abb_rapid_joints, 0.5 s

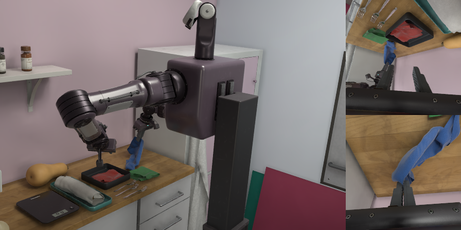R joints 21 9 3 77 -36 -75 33, 620 -258 1002, 35 0 -94, 1 100 0, 2. L joints 67 84 -109 128 -2 -6 60, 420 155 1101, 53 -62 -58, 77 64 1, 39. Torso joints 940. Base. Camera -739 1156 1708, 60 -75 -27, -77 -64 6
T_ROB_R: MoveAbsJ [21.3,8.7,2.8,76.8,-36.0,-75.5,32.6], vmax, fine, tool0;
T_ROB_R: g_MoveTo 2.0;
T_ROB_L: MoveAbsJ [66.6,83.8,-109.3,128.5,-2.4,-5.5,60.0], vmax, fine, tool0;
T_ROB_L: g_MoveTo 39.0;
Set_torso [940.5];
Set_base [0.0,0.0,0.0];

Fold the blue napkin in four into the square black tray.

T_ROB_R: MoveAbsJ [19.3,9.9,1.4,80.6,-36.9,-74.6,31.6], vmax, fine, tool0;
T_ROB_R: g_MoveTo 3.0;
T_ROB_L: MoveAbsJ [66.5,82.6,-109.2,127.7,-2.4,-5.5,60.1], vmax, fine, tool0;
Set_base [0.0,0.1,0.0];
